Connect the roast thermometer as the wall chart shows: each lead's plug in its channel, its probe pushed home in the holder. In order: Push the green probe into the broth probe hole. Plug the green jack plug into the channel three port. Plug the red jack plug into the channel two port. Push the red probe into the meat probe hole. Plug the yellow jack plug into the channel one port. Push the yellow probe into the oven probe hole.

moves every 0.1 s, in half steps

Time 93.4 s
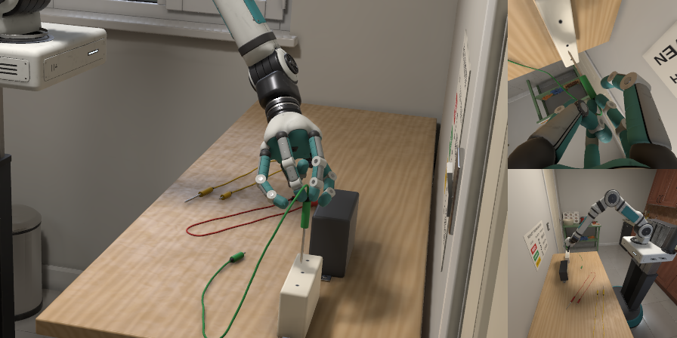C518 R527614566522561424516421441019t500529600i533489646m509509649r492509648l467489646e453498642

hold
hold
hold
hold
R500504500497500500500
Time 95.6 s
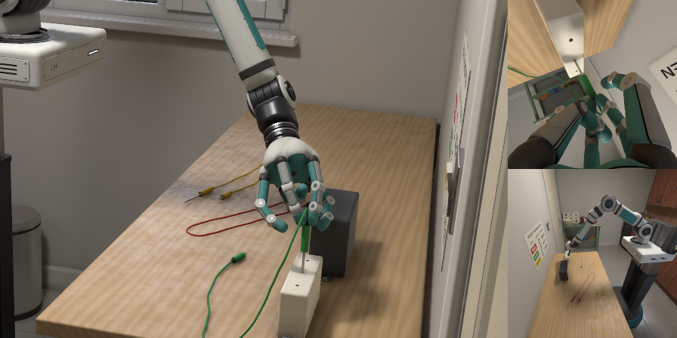C518 R528624566522559422517419443018t500529600i533489646m509508648r492507648l467489646e457506641

Rm485492491r513492492
Rm483493491r515492491
R498502501m483495491r517495491
hold
hold
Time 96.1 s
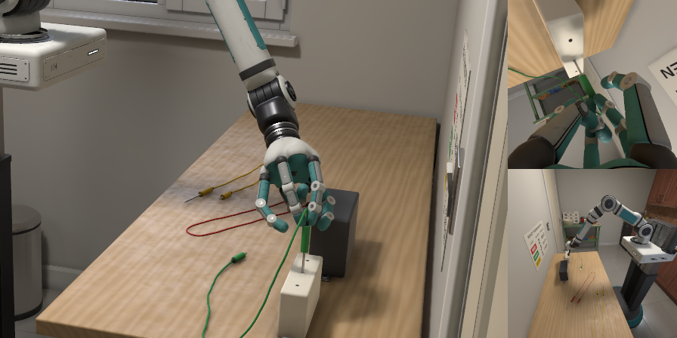C518 R528624566522559422517419444015t500528600i533489646m507506647r493505647l467489646e457506641

R497500500
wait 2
R499506498
R499512496
R499516496
R499514498
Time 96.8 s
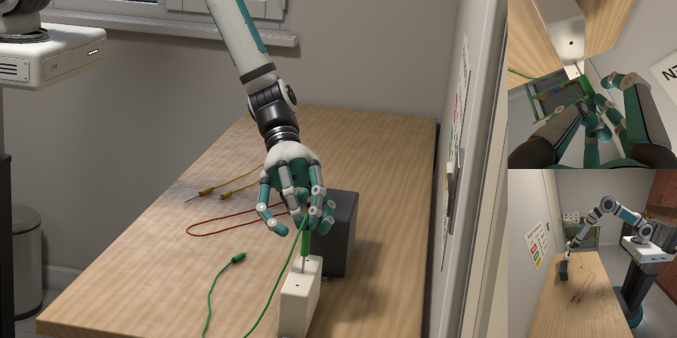C518 R528625566522559422517419444015t500528600i533489646m507506647r493505647l467489646e458507640

R497518500m497502500r505502499
R499520498m495502499r507502498
R498518497m493500498r510501497
R498514494503498500500m491496497r513497495
Rm491493496r514495494
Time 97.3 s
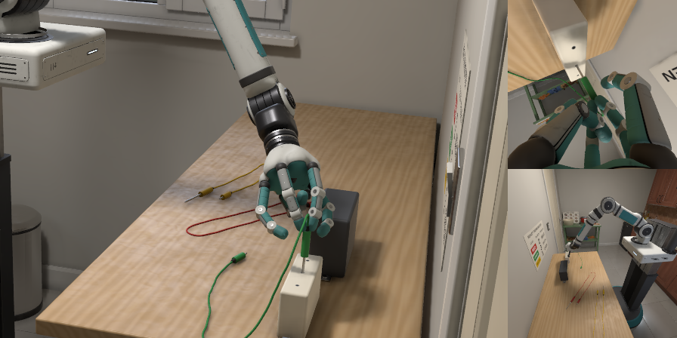C518 R528627567523558422517419444020t500528600i533489646m506511648r492511649l467489646e459509640

Rm491492495
hold
R498514494
hold
R498514497
R498516497
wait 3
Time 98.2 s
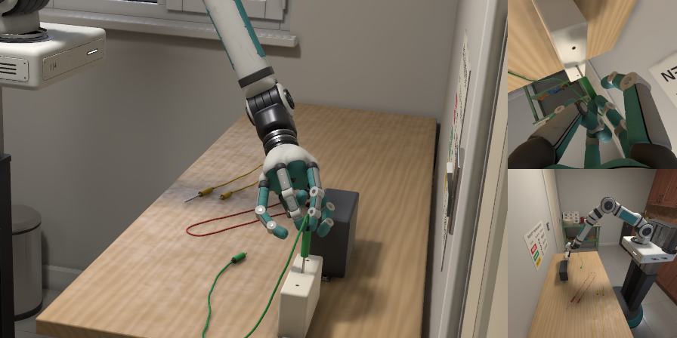C518 R528627567523558422517418445020t500528600i533489646m506511649r492511649l467489646e459509640

R496508495
R498504494
R498498494
R498494494
hold
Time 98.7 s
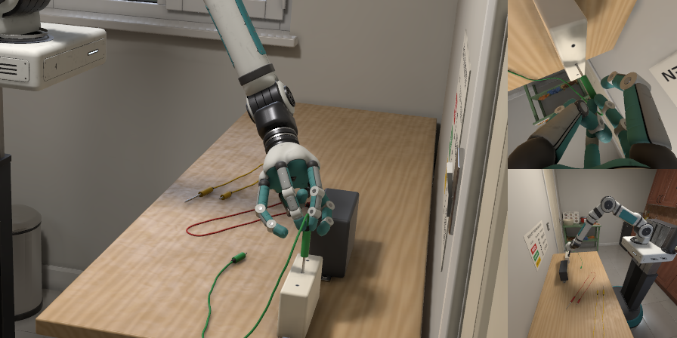C518 R528626566523559423517419444017t500529600i533489646m507507648r493508648l467489646e458508640

hold
hold
Rm504506501r496506501
hold
hold
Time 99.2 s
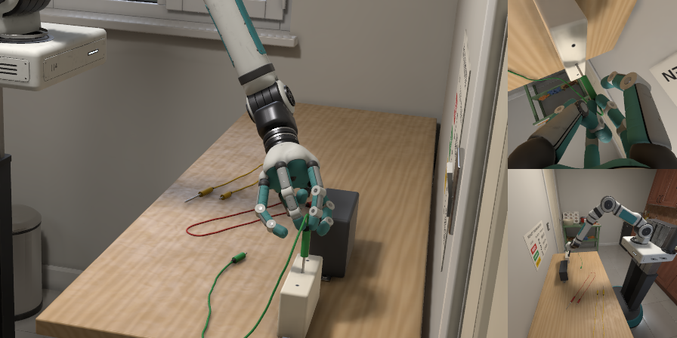C518 R528626566523559423517419443022t500528600i533489646m510510648r490511648l467489646e458507640

Rm504506500r496506500
Rm504506500r496506500
Rm503504500
Rm501503499r499503499
Rm500502499
R497498500
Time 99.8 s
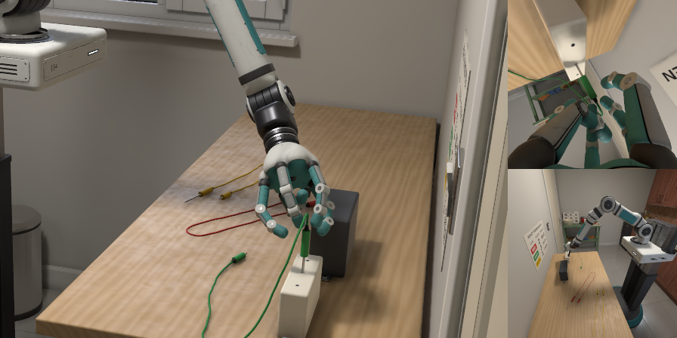C518 R528626566523559423517419443032t500528600i533489646m513517647r487517647l467489646e458507640

Rm500501499
Rm500501499
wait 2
R495498504499502498500
hold
R496500501
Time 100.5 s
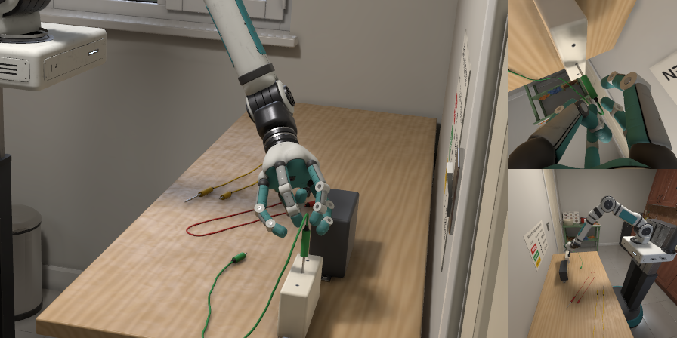C518 R528626567523559422516419444032t500528600i533489646m513518646r487517647l467489646e458507640

R496502495
hold
hold
hold
hold
Rm496494500r504494500
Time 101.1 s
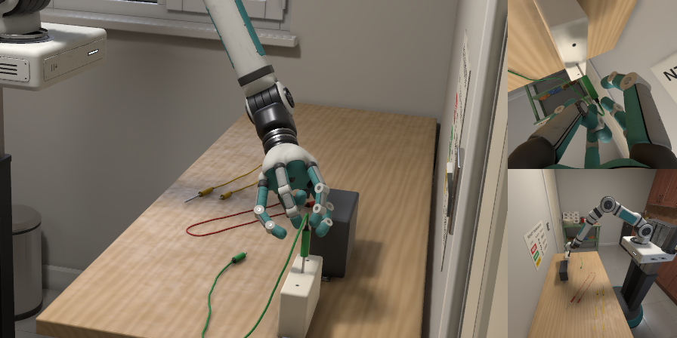C518 R527626566523559422516419444032t500528600i533489646m513518646r487517647l467489646e458508640

hold
Rm496494500r504494500
Rm496494499r504494499
Rm495495499r505494499
Rm494495499r505495499
